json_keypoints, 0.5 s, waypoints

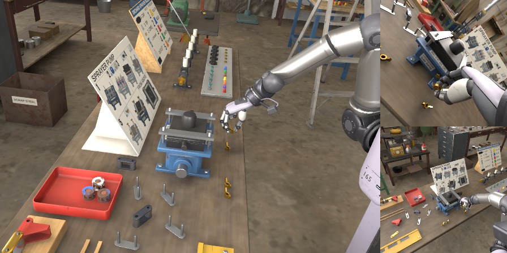R 422 -308 111, 2 0 -100, 96 -26 2, 8, tips 13 29 104, 21 48 105, 6 51 105, -9 36 47. Base. Camera 806 553 677, -23 -82 -52, -97 22 8
{"arm": {"points": [420.4, -307.4, 231.0, 408.8, -304.2, 110.8, 435.9, -311.6, 111.3], "thumb": [12.5, 28.9, 104.1], "index": [20.5, 48.4, 105.2], "middle": [5.6, 50.7, 104.6], "ring": [-9.0, 36.3, 46.7]}, "base": [0.0, 0.0, 0.000]}

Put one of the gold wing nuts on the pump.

{"arm": {"points": [468.5, -326.5, 314.2, 459.3, -323.7, 194.1, 478.5, -329.1, 194.2], "thumb": [14.5, 43.7, 99.1], "index": [18.5, 40.4, 102.3], "middle": [5.1, 44.2, 101.7], "ring": [-8.6, 36.0, 46.9]}, "base": [-0.2, 0.0, 0.000]}
